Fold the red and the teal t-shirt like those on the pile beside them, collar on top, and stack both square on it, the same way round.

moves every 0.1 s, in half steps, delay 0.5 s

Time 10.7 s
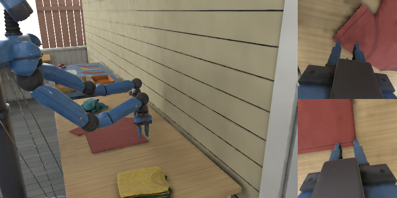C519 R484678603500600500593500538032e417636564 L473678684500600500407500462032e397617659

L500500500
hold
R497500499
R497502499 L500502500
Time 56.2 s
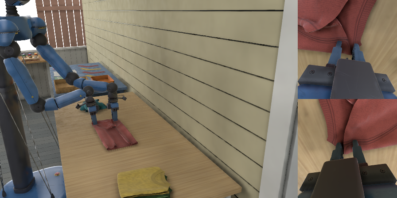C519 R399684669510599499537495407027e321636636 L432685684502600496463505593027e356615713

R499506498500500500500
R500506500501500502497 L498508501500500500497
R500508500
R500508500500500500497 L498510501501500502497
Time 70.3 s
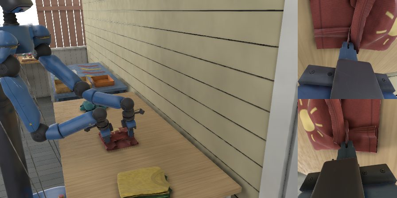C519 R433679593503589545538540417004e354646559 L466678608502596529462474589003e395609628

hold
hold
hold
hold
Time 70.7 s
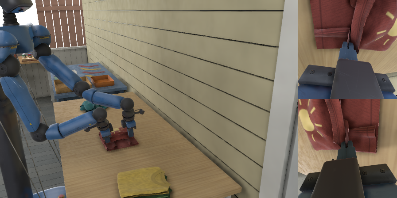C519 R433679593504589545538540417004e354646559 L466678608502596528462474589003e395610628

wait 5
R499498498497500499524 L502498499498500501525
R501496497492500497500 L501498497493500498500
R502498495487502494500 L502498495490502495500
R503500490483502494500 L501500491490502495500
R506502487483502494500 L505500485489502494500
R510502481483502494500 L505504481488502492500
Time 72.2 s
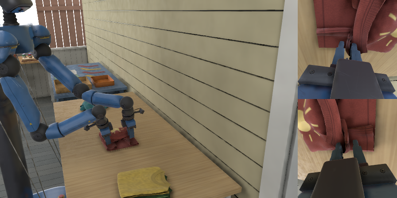C519 R434678591509594533539527412028e353646560 L467678605506598520462484591028e392614631

R512500476488502496500 L508502476493500492500
R510500477490500497500 L508500476493500494500
R510502475491500499500 L508500476493500494500
R510502477491502499500 L510502475495500493500
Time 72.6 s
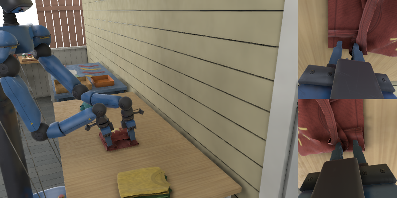C519 R437679586512597521539515409028e354646560 L468679600511599512462493592028e391615630

R510500477490502497500 L508500476495502493500
R509496479492500497500 L508494477493502492500
R507488484495500498500 L506488483493500494500
R505480490 L505480490494500496500
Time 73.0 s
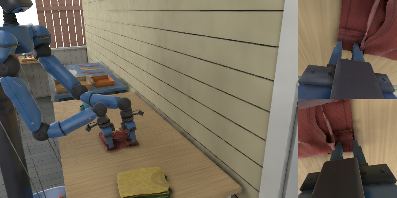C519 R439679580514598513538506408028e355645560 L470679594516598507462500593028e391615629

R502482493 L500482496
R501486497 L500488500497500499500
L500492500
hold
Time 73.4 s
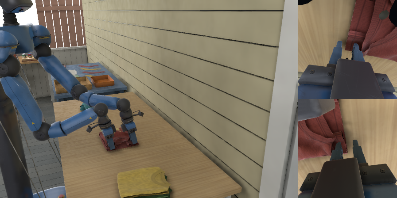C519 R441679576516598507538501407028e356645560 L472679590521598503463505593028e390615628

hold
hold
hold
hold
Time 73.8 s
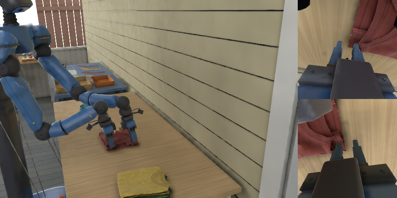C519 R442675575516598507538500407028e358645560 L472675589523597500463508593028e390616629

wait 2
R496500506500500500534 L498500505501500502534
R494498511 L495500510501500504500
R490498519503500501500 L493500516503500507500
R488500524 L493500520504500509500
R489500526 L494500524505500509500
R489500526503500501500 L492502524506500510500
R488504524503500503500 L492504523506500510500
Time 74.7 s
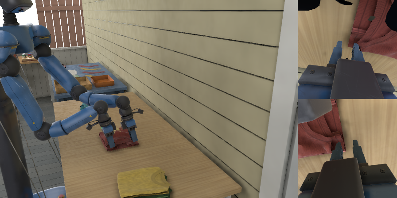C519 R441676575516598507538500407028e357645560 L472675589522598500463508593028e390616629

R488508524503500503500 L491506521504500511500
R489514521503500503500 L492512518504500509500
R491518516503500503500 L495518515505500507500
R494516511 L495518510504498505500
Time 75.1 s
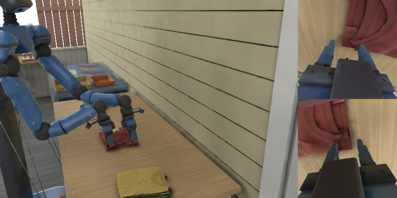C519 R439676581516598508538502407062e356645561 L470676594515599504463502593062e392614630

R498512505501498502500 L498512505
R499508503 L499506503501500502500
hold
hold
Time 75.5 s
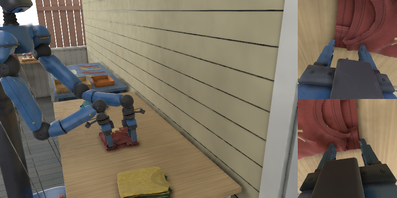C519 R436678585514599510537504407062e355645562 L469677598508599507463497593062e393613631

hold
hold
R500502500 L500504500
R500504500
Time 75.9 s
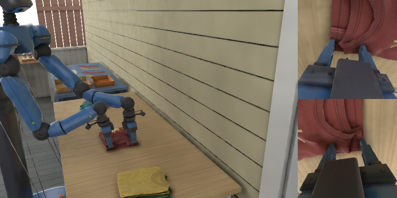C519 R436681587512599511538506408062e354645562 L468681600505599509462494592062e395611630

R500504500 L500502500
R500504500 L500502500
L498504501
R500502500
R500502500 L500504500
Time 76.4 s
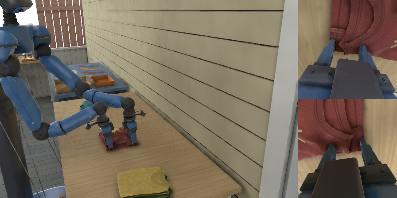C519 R436681587512599511538506408062e354645562 L468681600505599509462494592062e395611630

R501504502
R501504502 L500502500
R500504500 L501502502
R500506500 L501502502
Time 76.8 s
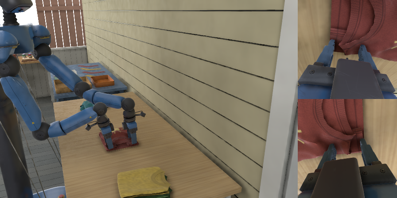C519 R436682587512599511538506408062e354646562 L468682600505599509462494592062e395611630

R500506500 L500502500
L500504500
L500504500
R501504502 L500504500
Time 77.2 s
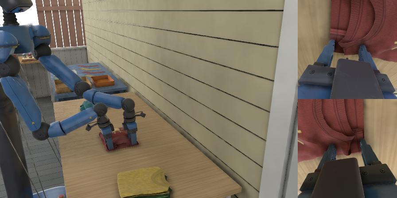C519 R436683587512599511538506408062e354646562 L468683600505599509462494592062e395610630

hold
hold
hold
hold
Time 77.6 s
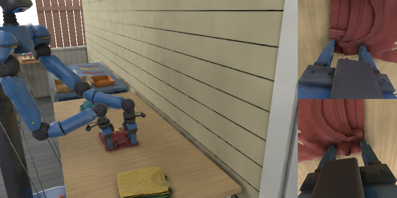C519 R436683587512599511538506408062e354646562 L468683600505599509462494592062e395610630

hold
R500504500 L501504502
R500506500 L501506502
hold
L501506502
hold
R503506501
hold
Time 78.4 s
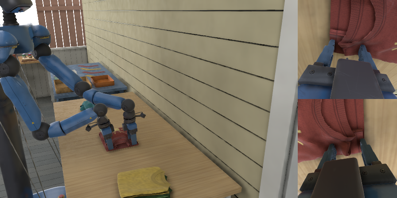C519 R436683587512599511538506408062e354646562 L468684600505599509462494592062e395610630

hold
R500506500502500499492 L501506502500500500492
R501506502 L499506503
R500506506500500500492 L498506507500500500492
R497506510501500502492 L497506510
R495504510501500502492 L496506512503500501492
R494504513500500500492 L495506515503500501492
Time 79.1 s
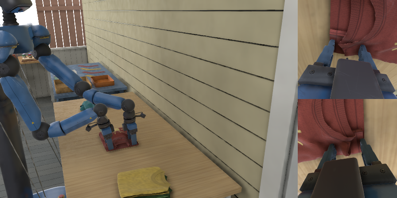C519 R436683587513599511538506408062e354646562 L468684600505600508462494592062e395610630

R495506515500500500492 L495506515500500500492
R495506515500500500492 L494506513500500500492
R496506512500500500492 L494506513500500500492
R497506510500500500492 L496508512500500500492
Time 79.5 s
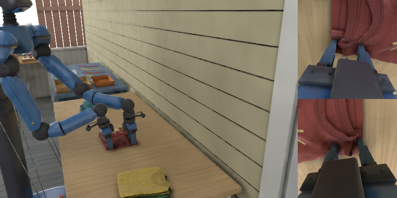C519 R436683589512599512538506408047e354646562 L468684601505599508462494592050e394612631

R497506510500500500492 L495508510501500502492
R497506508501500502492 L497508508501500502492
R499506503501500502492 L498508505500500500492
R500508500500500500492 L499508503500500500492
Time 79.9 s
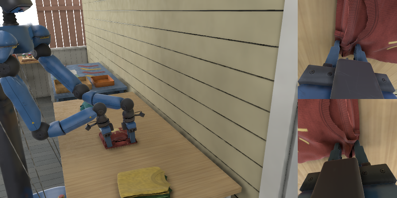C519 R435683591513599511538506408031e353646563 L467684604506599509462494592034e392616633

R500508500500500500493 L501508502501500502492
hold
R502506499500500500495 L501508502500500500493
hold
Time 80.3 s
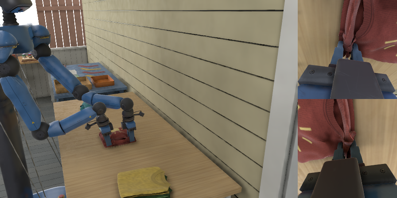C519 R434683593512599512538506408016e353646563 L466683605506599508462494592020e391617634

hold
hold
R502508499499500503496 L501510502500500500495
hold
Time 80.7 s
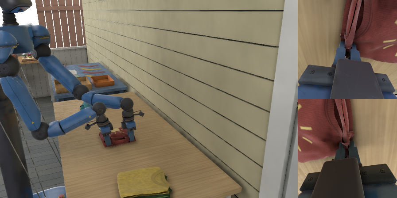C519 R434683593513598512538506408011e353646563 L466683605505599509462494592012e392617634

hold
R502506499500500500500
hold
R502504499499500498500 L503506501
R501496502499500496500 L501498502499500498500
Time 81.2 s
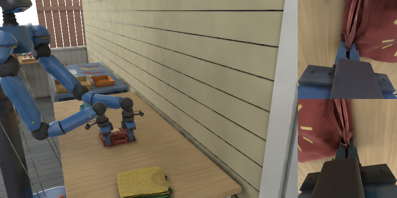C519 R434683593512599512538506408010e353646563 L466683605505599509462494592011e391617634

R501484502497502493500 L500486504498500494500
R498470505498502490500 L499474509495500493492
R495460510499500487500 L496460512495500493500
R494456513499500487500 L492456514498500494500
R492456514501500487500 L491456516500500494500
R491458516504500488500 L492458518
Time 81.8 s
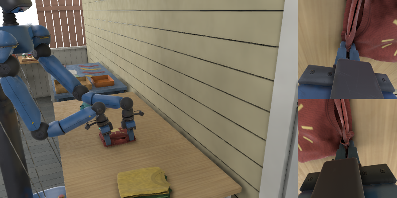C519 R434682593514598511538505408010e352646563 L466682605506599508462494592011e391618634

R490460519505500490500 L490460519500500496500
R489462521503500492500 L490462519502500495500
R489464521503500492500 L488466520503500497500
R491470516503500492500 L491470516
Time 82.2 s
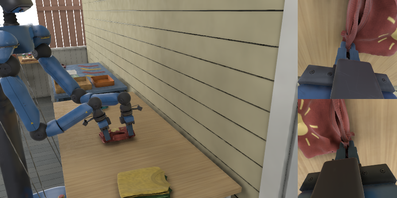C519 R433673595524597510537500407010e349647563 L465674608512599505462499593010e385625638

R494480511 L494480511
L496492506
R500498500 L499500503501500497500
hold
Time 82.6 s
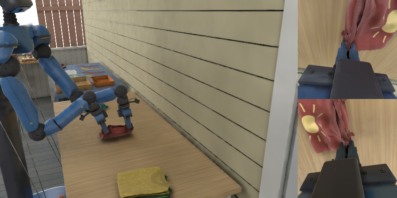C519 R431664600531594513537500407010e348647564 L463665612515599506463500593010e383627640

L500500500500500500500
hold
R498494501 L500494500
R498484501e497484499 L500484500e500484500
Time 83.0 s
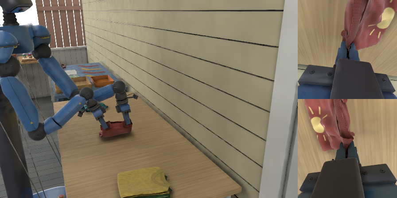C519 R430661601534593514537500407010e348647564 L461661615516599507463500593010e382628641

R500470500e495468498 L502470499e500468500
R500458500e497460499 L500458500e500458500
R498448501e503458501 L498450501e502458499
R498448501e503458501 L500450500e502458499
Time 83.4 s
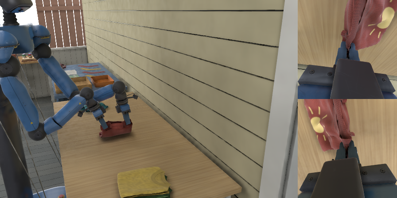C519 R430661601534593514537500407010e348647564 L461661615516599507463500593010e382628641

R500454500e500460500 L500454500e502458499
R500460500e497460499 L500460500e500460500
R500462500e497460499 L500462500e498460501
R499460498e497460499 L500460500e500460500
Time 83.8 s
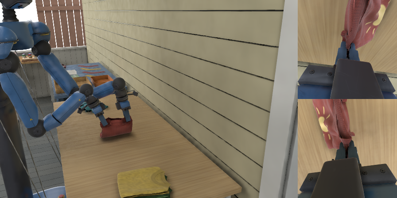C519 R430653601534593514537500407010e348638565 L462653615516599507463500593010e383619641

R497460499e497460499 L498460501e500460500
R498458501e497460499 L498458501e500460500
R500458500e497460499 L500458500e500460500
R500460500e497460499 L500462500e500460500
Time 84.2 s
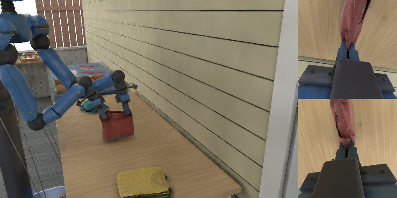C519 R430643602534593514537500407010e348629565 L462643615516598507463500593010e383610641

R500470500e492462497 L500472500e496462501
R500484500e492474497 L500484500e496474501
hold
hold
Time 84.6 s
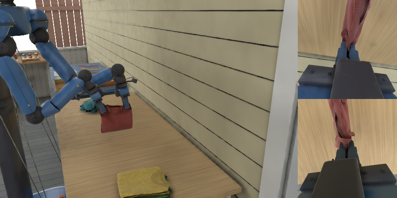C519 R430634601534593514537500407010e348620565 L461634615516598507463500593010e383601641

hold
hold
hold
hold
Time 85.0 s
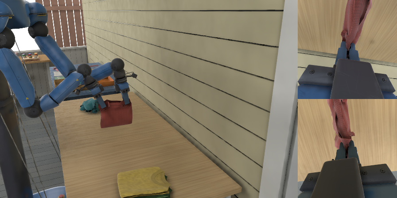C519 R430629601534593514537500407010e347614564 L462629615516598507463500593010e382595641

hold
hold
hold
hold
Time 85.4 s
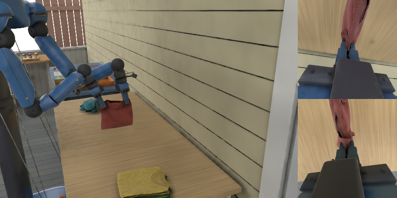C519 R430629601534593514537500407010e347614564 L462629615516598507463500593010e382595641

hold
hold
hold
hold
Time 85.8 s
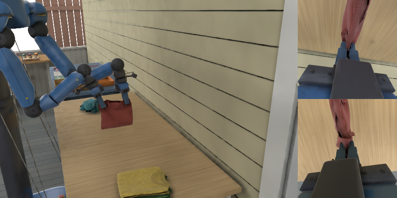C519 R430628601534593514537500407010e347614564 L462629615516598507463500593010e382595641

hold
hold
hold
hold
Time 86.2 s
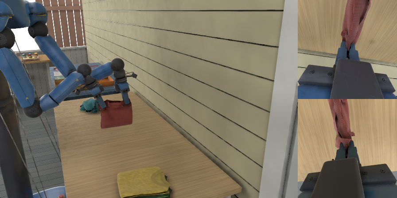C519 R430628601534593514537500407010e347614564 L462629615516598507463500593010e382595641

R496498495499494498500 L494498502497494499500
R494498490499486496500 L489498504496486500500
R493498483496480495500 L481498507493478498500
R492498479495474493500 L475498508493474498500
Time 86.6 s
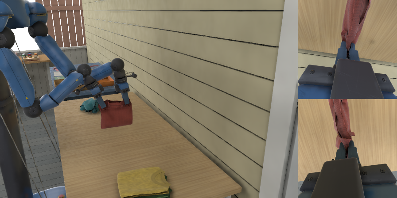C519 R430628601534593514537500407010e347614564 L462629615516598507463500593010e382595641

R489498478493472494500 L471498507491472499500
R489498478493472494500 L471498507491470499500
R488500481494470496500 L471500507491470499500
R490500480494472496500 L468498506491470499500
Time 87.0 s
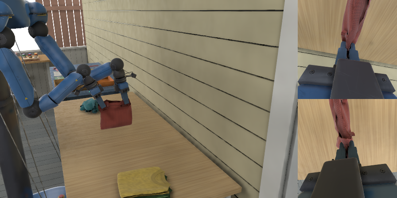C519 R429628600535593515544498410010e346615563 L460629615516599505456502590010e380597642

R490498480493472494500 L465498505492470497500
R488498481493472494500 L465500503492470497500
R486498482493472494500 L461500504492470497500
R486500482493472494500 L458500503492470495500
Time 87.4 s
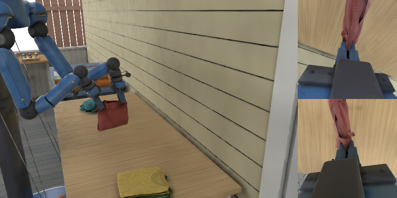C519 R427628595535592518562492422010e342616560 L454628617516599502438508578010e375601644

R485500482493472494500 L458500501493470494500
R487498484492472495500 L456498502494470496500
R490498485492470495500 L455498500492470497500
R490500487492470497500 L457500500492470495500
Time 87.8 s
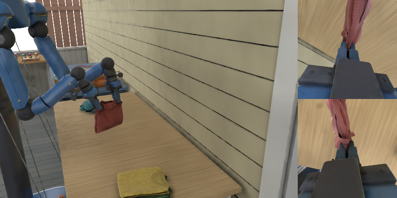C519 R425628591534592521575487435010e339616559 L447628618518598500424514563010e370605646

R493500488492472497500 L458502497493470494500
R496500489492472495500 L460500496493470494500
R496500491491472493500 L462500496492472495500
R496500491491472493500 L464500495492472495500
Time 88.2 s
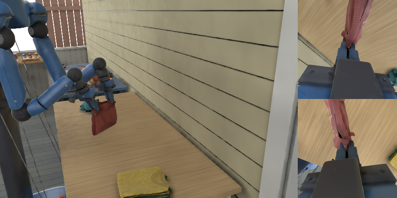C519 R422628587534591524587479456010e336616557 L436628618523597499411521541010e359610649

R497498493492472495500 L464500495494470496500
R500498494490472495500 L464500495492470497500
R500500494490472495500 L464500495492470495500
R500500494492474495500 L466500494493470494500
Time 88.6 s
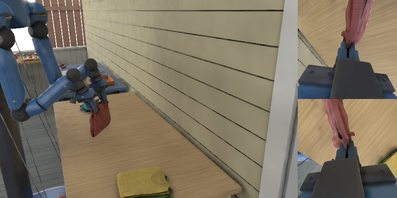C519 R420628584531592525594474478010e335616557 L427628618528596499406527519010e350613652

R499500496493478494500 L472500494494476496500
R499500498494484496500 L481498495495484498500
R499498498497492499500 L490498497497490499500
hold
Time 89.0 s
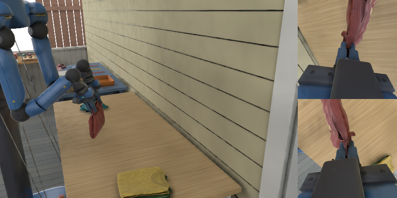C519 R420628582530592525595469500010e336616557 L419628617531595500405531496009e343615654

hold
hold
hold
B501496500
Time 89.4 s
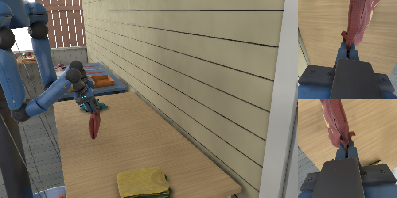C519 R420628582529592525593466515010e336616557 L413628615534594501408534480009e339616656

B504489500
R501500497500498500500 B508481500
B511473500
L503502492 B513465500
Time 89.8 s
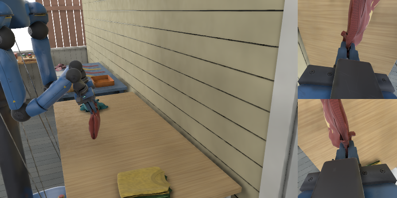C519 R420628581529592525593467515010e336616557 L413628615534594502408534480009e339616656

B515458500
B518453500
B520449500
R500500500 B521444500
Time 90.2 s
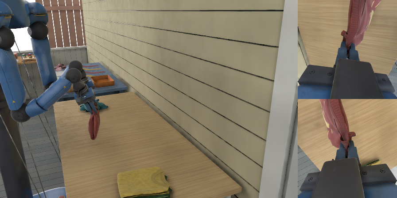C519 R422628577529592525593466516010e339616549 L415628610535594501408534480009e342616648

B522440500
B523439500
B524438500
B524437500
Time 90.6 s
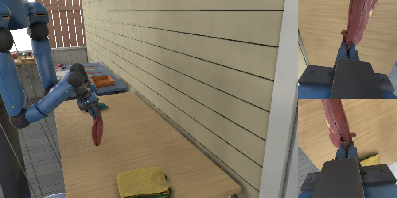C519 R429628559529592525593467516010e345616535 L422628593534594501408534480009e348616633

B523437500
B522440500
B521443500
L499498503 B520447500
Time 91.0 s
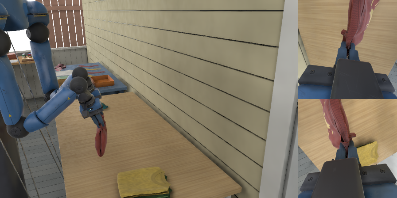C519 R440628529529592525593467516010e358616501 L433628563534594502408534480009e361616600

B518452500
B517458500
B514464500
B511471500
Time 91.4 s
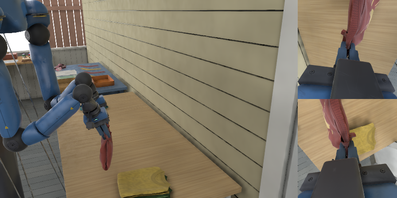C519 R451628501529592525593467516010e368616474 L444628535534594502408534480009e371616573

B508478500
B505487500
B502495500
hold
